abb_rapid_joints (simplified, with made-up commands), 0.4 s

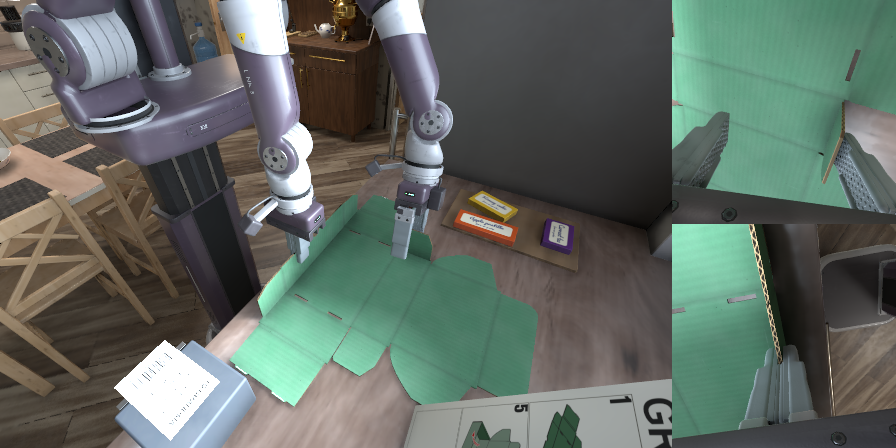R joints -12 33 40 100 -2 7 -77, 370 -122 61, 0 0 -100, -100 -1 0, 2. L joints -14 56 22 69 34 29 -14, 539 6 73, 8 -30 -95, 0 95 -30, 93. Torso joints 946. Base. Camera 653 -429 497, -41 63 -66, 85 53 -2
T_ROB_R: MoveAbsJ [-12.3,32.8,39.7,100.5,-1.5,6.9,-77.0], v10, fine, tool0;
T_ROB_R: g_MoveTo 2.5;
T_ROB_L: MoveAbsJ [-14.2,55.7,21.8,68.7,34.0,28.9,-14.4], v10, fine, tool0;
T_ROB_L: g_MoveTo 93.1;
Set_torso [945.7];
Set_base [0.0,0.0,0.0];

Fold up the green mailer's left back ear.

T_ROB_R: MoveAbsJ [-12.4,33.2,39.7,100.2,-1.8,7.0,-77.1], v10, fine, tool0;
T_ROB_R: g_MoveTo 0.0;
T_ROB_L: MoveAbsJ [-19.0,62.6,19.3,63.1,32.7,28.4,-8.3], v150, fine, tool0;
T_ROB_L: g_MoveTo 93.0;
Set_base [0.1,0.0,0.0];
